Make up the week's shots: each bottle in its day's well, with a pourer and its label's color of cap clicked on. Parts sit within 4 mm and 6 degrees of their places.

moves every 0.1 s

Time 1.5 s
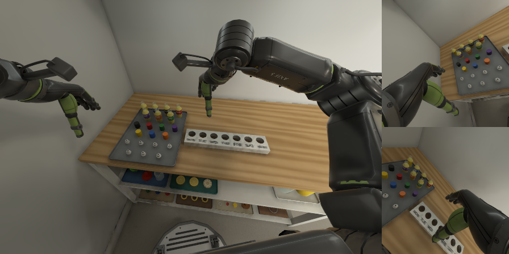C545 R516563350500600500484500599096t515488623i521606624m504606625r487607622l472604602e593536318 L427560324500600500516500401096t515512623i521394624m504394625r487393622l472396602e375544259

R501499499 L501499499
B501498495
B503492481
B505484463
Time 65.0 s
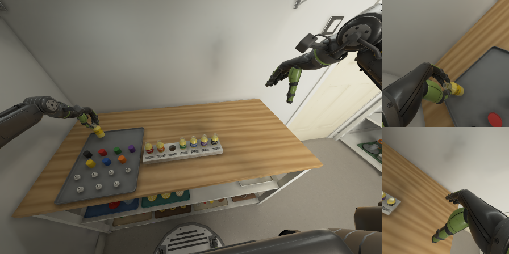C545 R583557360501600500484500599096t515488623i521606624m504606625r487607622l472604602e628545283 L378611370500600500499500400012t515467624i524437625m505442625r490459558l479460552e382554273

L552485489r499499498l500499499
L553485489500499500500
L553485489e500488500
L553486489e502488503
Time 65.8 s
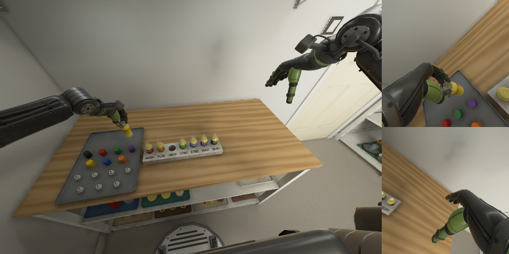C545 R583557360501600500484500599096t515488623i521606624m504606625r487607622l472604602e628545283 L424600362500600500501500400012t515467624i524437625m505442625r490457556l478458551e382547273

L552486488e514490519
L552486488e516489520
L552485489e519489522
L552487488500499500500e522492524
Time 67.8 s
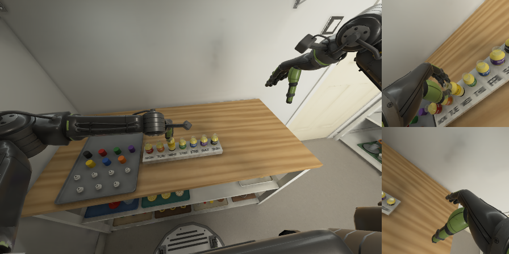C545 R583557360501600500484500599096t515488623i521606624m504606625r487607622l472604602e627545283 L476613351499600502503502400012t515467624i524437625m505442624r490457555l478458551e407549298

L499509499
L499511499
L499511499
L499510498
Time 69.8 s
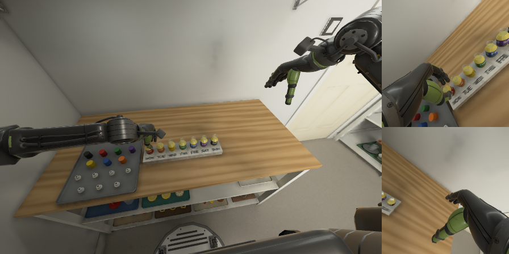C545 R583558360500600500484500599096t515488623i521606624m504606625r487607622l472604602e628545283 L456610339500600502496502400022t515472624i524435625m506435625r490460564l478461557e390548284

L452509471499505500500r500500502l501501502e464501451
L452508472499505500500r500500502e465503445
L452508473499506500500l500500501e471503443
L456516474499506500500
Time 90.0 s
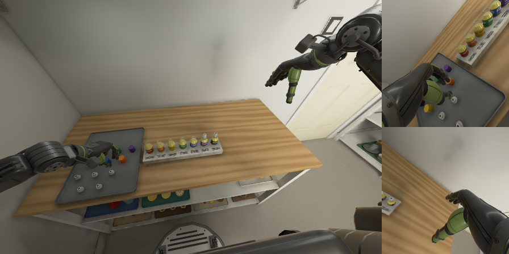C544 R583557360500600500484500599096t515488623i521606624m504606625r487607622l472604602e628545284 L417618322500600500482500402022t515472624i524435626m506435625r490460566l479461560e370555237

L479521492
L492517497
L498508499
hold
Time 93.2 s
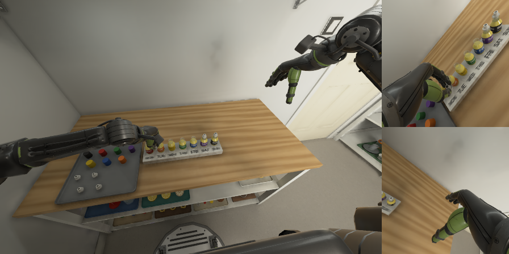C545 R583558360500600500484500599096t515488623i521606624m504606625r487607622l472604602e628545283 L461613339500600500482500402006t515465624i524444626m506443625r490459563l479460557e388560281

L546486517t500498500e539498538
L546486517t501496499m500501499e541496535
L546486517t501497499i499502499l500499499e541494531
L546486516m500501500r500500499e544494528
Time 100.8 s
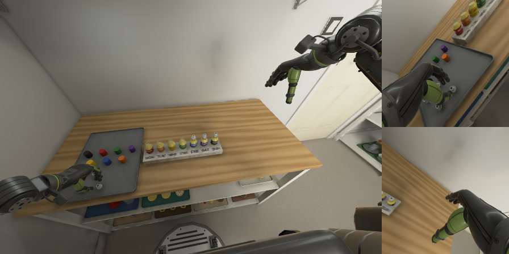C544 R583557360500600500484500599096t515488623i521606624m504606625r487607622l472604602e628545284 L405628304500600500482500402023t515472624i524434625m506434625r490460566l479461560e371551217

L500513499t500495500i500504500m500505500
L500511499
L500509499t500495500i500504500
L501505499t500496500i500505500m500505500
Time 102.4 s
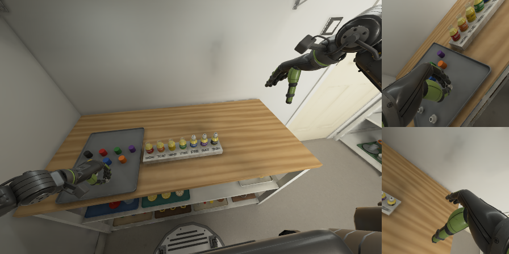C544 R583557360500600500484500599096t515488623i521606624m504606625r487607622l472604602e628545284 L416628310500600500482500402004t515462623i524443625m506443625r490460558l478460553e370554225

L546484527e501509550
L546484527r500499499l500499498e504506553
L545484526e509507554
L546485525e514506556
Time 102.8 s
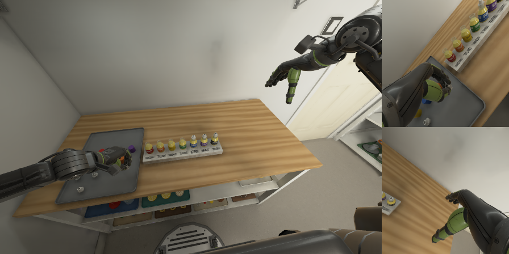C545 R583558360500600500484500599096t515488623i521606624m504606625r487607622l472604602e628545284 L435622321500600500482500402004t515462623i524443625m506443625r490459557l478459551e371558248

L546484525r500499499
L546484525
L546484525
L546484525
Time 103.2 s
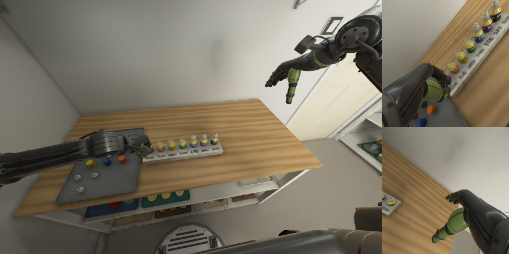C545 R583558360500600500484500599096t515488623i521606624m504606625r487607622l472604602e628545283 L455615333500600500482500402004t515462623i524443625m506443625r490458556l478459551e381560271

L545484525e535495547
L545484524e535492542
L545484525501500499500
L545484525
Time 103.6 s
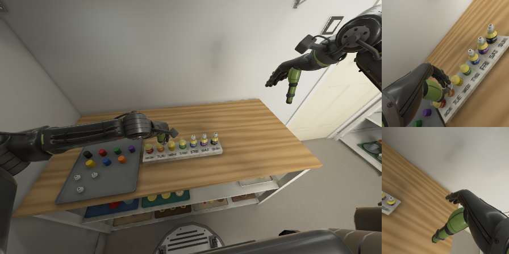C545 R583557360500600500484500599096t515488623i521606624m504606625r487607622l472604602e628545283 L472610343500600500482500402004t515462623i524443625m506443625r490458556l478459551e396557290

L544484524
L542487522
L530499516e530498517
L516510509
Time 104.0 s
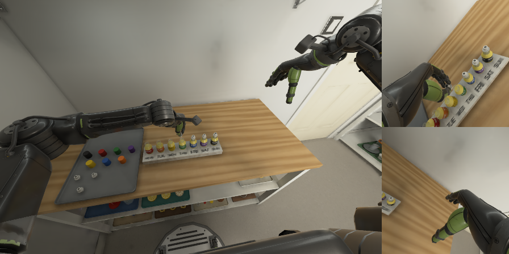C545 R583558360500600500484500599096t515488623i521606624m504606625r487607622l472604602e627545283 L490607354500600500482500402004t515462623i524443625m506443625r490458556l478459551e412556301

L505509503
hold
hold
Lt501490497i498507497r499499499
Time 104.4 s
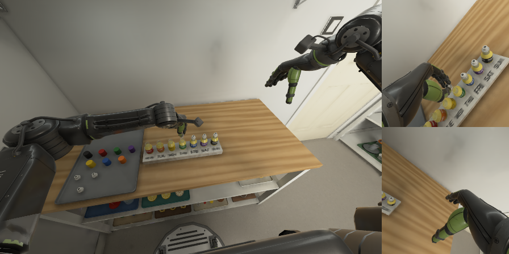C545 R583557360500600500484500599096t515488623i521606624m504606625r487607622l472604602e627545283 L491608354500600501482501402004t515462623i524443625m506443625r490458556l478459551e415557302

hold
hold
hold
L498499498
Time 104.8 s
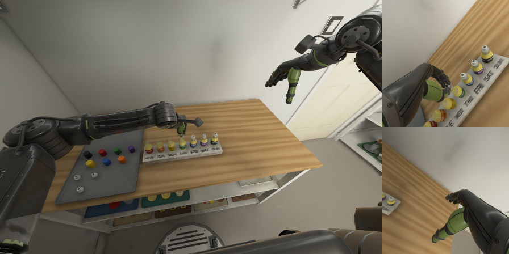C545 R583558360500600500484500599096t515488623i521606624m504606625r487607622l472604602e627545283 L491608354500600501482501402004t515462624i523443624m506444624r490457556l478459551e414557302

hold
hold
hold
L500504498
L500508497
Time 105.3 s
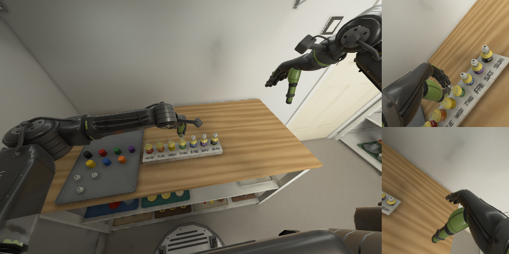C545 R583558360500600500484500599096t515488623i521606624m504606625r487607622l472604602e627545283 L490609354500600501482501402004t515462624i523443624m506444624r490457556l478459551e414558302

L499510497
L499509498500500500500
L499509499
L500509499
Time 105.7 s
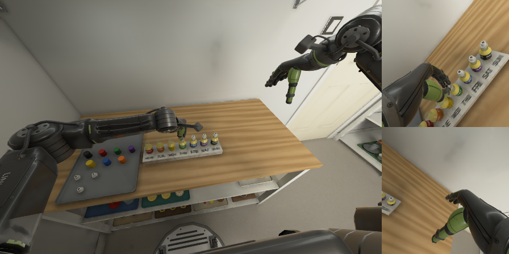C545 R583558360500600500484500599096t515488623i521606624m504606625r487607622l472604602e627545283 L491613353500600500482500402004t515462624i523443624m506444624r490457556l478459551e414560302

L499508499
L499510498
L499511499
Lm500504499
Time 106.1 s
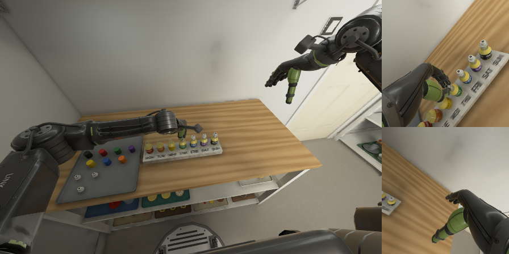C544 R583557360500600501484500599096t515488623i521606624m504606625r487607622l472604602e627545284 L491615355500600502482502402004t515463624i523444624m506444624r490457556l478459551e415562302

L498505498t501487496i499504500
L498499498
L499495499
L499493499t501489496i499504498m500505497
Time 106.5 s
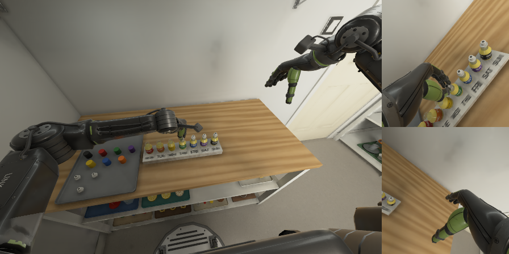C545 R583558360500600500484500599096t515488623i521606624m504606625r487607622l472604602e627545283 L491614354500600500482500402004t515462624i523443626m506443625r490457556l478459551e414561302

Lt501493498i499504498m500504498
Lt500496499i500503499m500502499
L499497498t500497499i499503499r500500501
Li499504499m500503499l501500501
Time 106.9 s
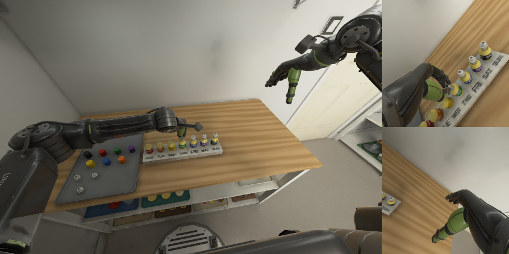C545 R583557360500600500484500599096t515488623i521606624m504606625r487607622l472604602e627545283 L491613353500600500482500402005t515463624i524442625m506443625r490457556l478459551e414560302

Li499503499
Lm500502499r500500501
L499500499l500500501
L499502499
L499504499t500498499i500501499m500501499
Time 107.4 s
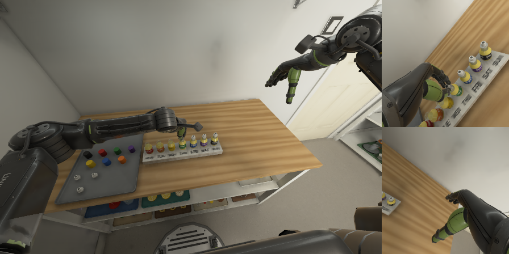C545 R583558360500600500484500599096t515488623i521606624m504606625r487607622l472604602e627545283 L490613353500600500482500402005t515463624i523443625m506443625r490457557l478459552e414561301

Lt500501500i499500500m500501500l500500499
Lt500502500i500498500m500498500
Lt500504500i500496500m500495500
L497492498t500507500i500492500m500492500r500501502l501500501
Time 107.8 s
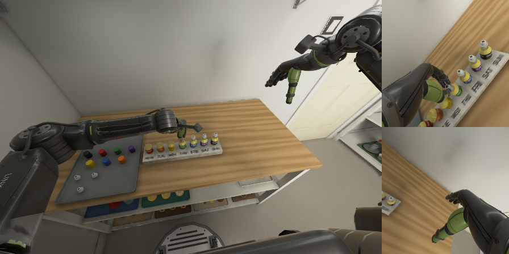C545 R583558360500600500484500599096t515488623i521606624m504606625r487607622l472604602e627545283 L490614354500600500482500402009t515466624i523441625m506442625r490457557l478459551e414561301

L492480496i500494500m500493500r500500503l500500503e492486498
L479479492r500502505l500501503
L463489486r500500504l501502505
L453498482r500500502l501502504
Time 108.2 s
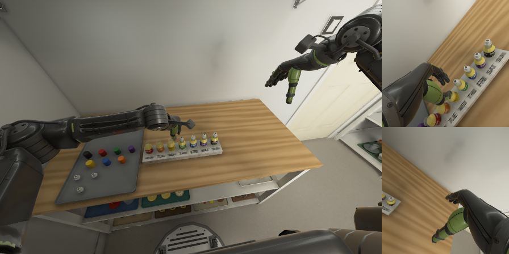C545 R583558360500600500484500599096t515488623i521606624m504606625r487607622l472604602e627545283 L482608350500600501482501402021t515471624i523435625m506435625r490459562l478460555e406557297

L450503481r500500502l500500503
L450505481r500500502l500500502e462497467
L451505482
L451504482r500500502
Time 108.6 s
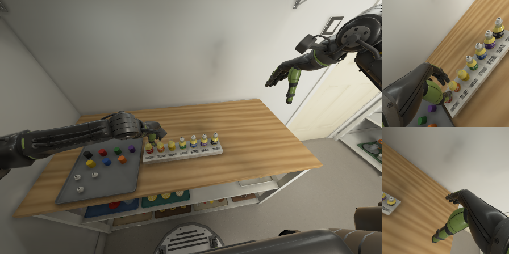C545 R583557360500600500484500599096t515488623i521606624m504606625r487607622l472604602e628545283 L461609342500600501482501402022t515472624i523435625m506435625r490458564l478461558e389556282

L450505481m501500500r500501501l501500501
L451505481
L450505481r500501501
L450505481499500501500
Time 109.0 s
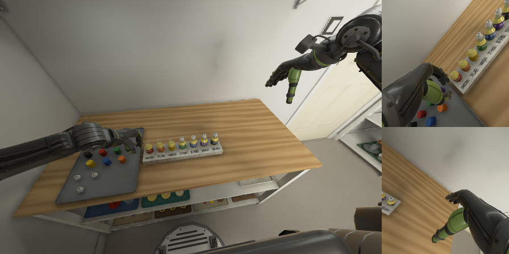C545 R583557360500600500484500599096t515488623i521606624m504606625r487607622l472604602e628545283 L440612334501600500482501402022t515472624i523435625m506435625r490459565l479461559e376557262

L451505482
L451505482
L450505481
L450505481
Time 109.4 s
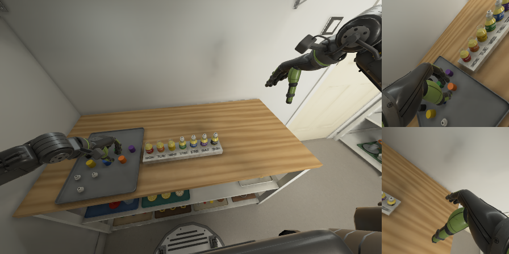C545 R583557360500600500484500599096t515488623i521606624m504606625r487607622l472604602e628545284 L422614327500600500482500402022t515472624i523435625m507435625r490460566l479461559e370555242

L451505481
L452507482
L455512482
L466517486
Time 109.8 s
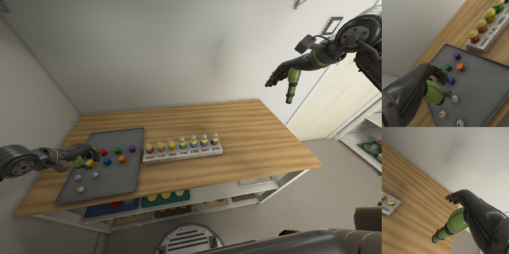C544 R583557360500600500484500599096t515488623i521606624m504606625r487607622l472604602e628545284 L399618319500600500482500402022t515472624i523435625m507435625r490460566l479461559e370553226

L482520492
L493516497
L498508499
hold
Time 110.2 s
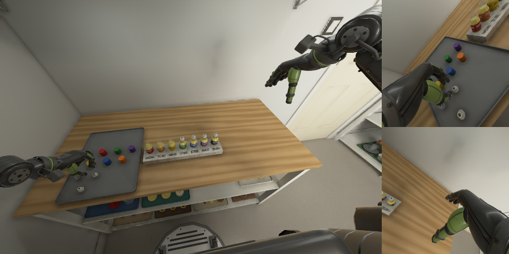C545 R583557360500600500484500599096t515488623i521606624m504606625r487607622l472604602e628545284 L394625317500600500482500402022t515472624i523435625m507435625r490460566l479461559e370553224

hold
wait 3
L501499500
L502499501
L501499500
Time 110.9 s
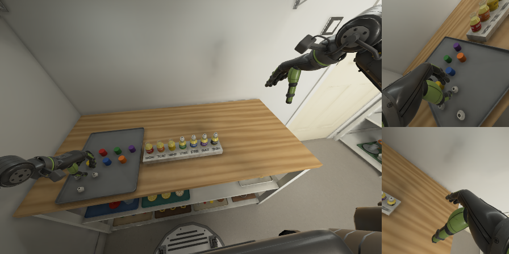C544 R583557360500600500484500599096t515488623i521606624m504606625r487607622l472604602e628545284 L394625317500600500482500402022t515472624i523435625m507435625r490460566l479461559e370553225

hold
hold
L500507499
L501514498
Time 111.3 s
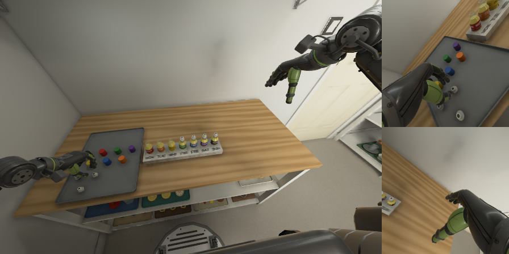C544 R583557360500600500484500599096t515488623i521606624m504606625r487607622l472604602e628545284 L394626317500600500482500402022t515472624i523435625m507435625r490460566l479461559e370553225

L501515498
L500512499t500495500i501504500m500504500
L500511499
L500509499
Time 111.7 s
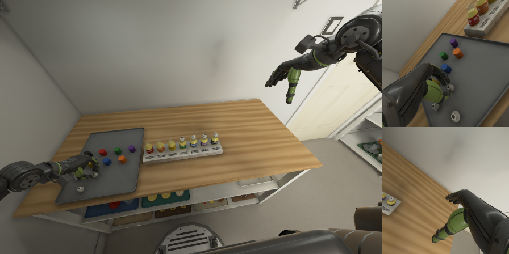C545 R583557360500600500484500599096t515488623i521606624m504606625r487607622l472604602e628545284 L394633317500600500482500402015t515468624i524438625m507438625r490460566l479461559e370554227

L500505499t500496500i500504500m500504500
Lt500496500i500504500
Lm500504500
Lt500497499i499501500m500501500
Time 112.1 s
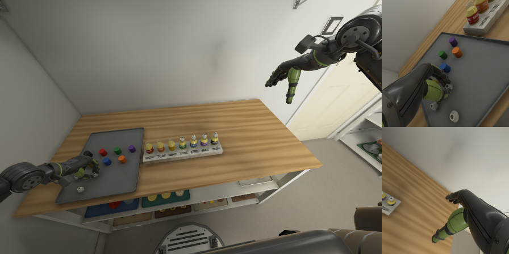C544 R583557360500600500484500599096t515488623i521606624m504606625r487607622l472604602e628545284 L394634317500600500482500402008t515464624i524442625m507442625r490460566l479461559e370555227

Lt501492498i499504499m499503499r500500497l500500498
Lt501493498i499503499
Li499504499r500500497l501500497
Lt501493498i499505498m500503499r500500497
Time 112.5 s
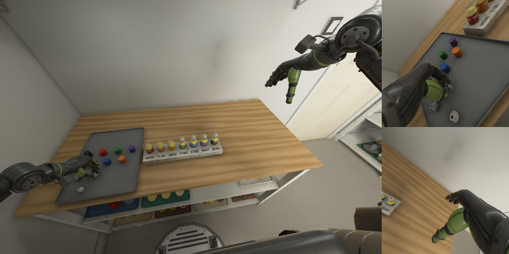C545 R583557360500600500484500599096t515488623i521606624m504606625r487607622l472604602e628545284 L394634317500600500482500402005t515462624i524442625m506443624r490460563l479461557e370555227

L501497499r500500497l501499498
L502485500t501492497i499506498m500503499l500500498
L505472502t501491497m500503499r500500497l500500498
L516464507l500500498
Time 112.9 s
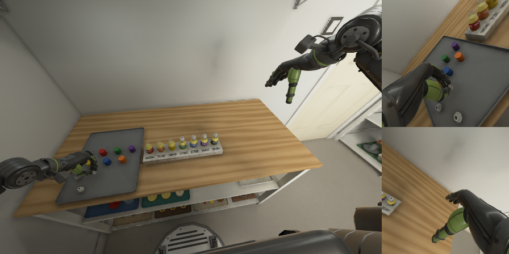C544 R583557360500600500484500599096t515488623i521606624m504606625r487607622l472604602e628545284 L396626317500600500482500402004t515462623i524442625m506444624r490460560l479460554e370554226

L528463511i499506498r500499497l500499498
L539471516m500503498l500499498e499499524
L545481519t501491497m500504498r500499498l500499498e500500535
L548488520r500499498
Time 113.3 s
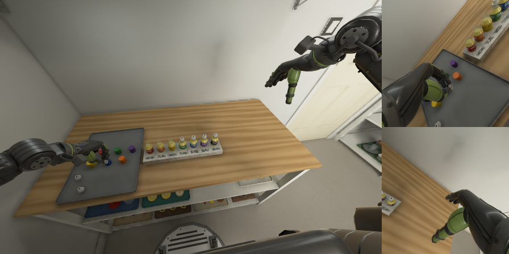C544 R583558360500600501484500599096t515488623i521606624m504606625r487607622l472604602e628545284 L410616324500600500482500402003t515462623i524443625m506444624r490459558l478459552e370554235

L549490519t501490497i498507498l500499499
L549490519r499499499
L548490519r499498499
L549490519e516501548
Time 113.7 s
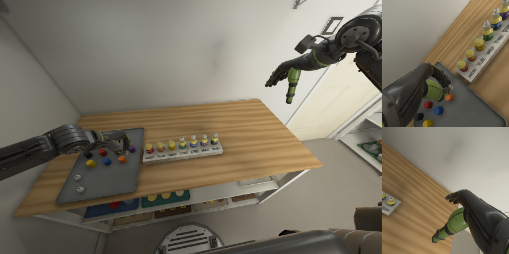C545 R583557360500600500484500599096t515488623i521606624m504606625r487607622l472604602e628545284 L434611334500600499482499402003t515461624i524443625m506444624r490457556l478458551e373555255

L549490519t501493498i499505498m500503499e521500549
L549490519t500494498e523499547
L548490519501500499500t500495498i499504498m500502499e527499545
L548489519t500495499i499504499e532498544
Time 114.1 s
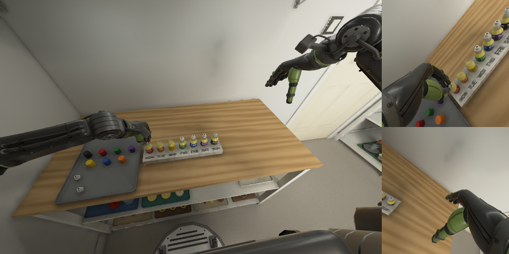C545 R583557360500600500484500599096t515488623i521606624m504606625r487607622l472604602e628545283 L455607342500600500482500402004t514462624i524443625m506444624r490457556l478458551e383554276

L548489518t501495499r500500501e536498542
L548491518t501493498i499505499m500503499e538497539
L544494517
L531503511t501496499i500503499m500501500
